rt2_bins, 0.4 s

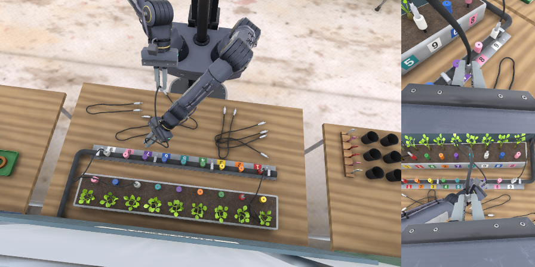R 461 -106 1235, 57 4 -82, 8 -100 0, 11. L 579 -183 929, 51 -61 -61, -76 -65 1, 11. Base. Camera 891 38 1957, -35 1 -94, -10 99 5

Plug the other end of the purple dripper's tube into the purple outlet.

0 157 127 105 128 119 127 255 158 120 111 131 129 148 255 128 128 128
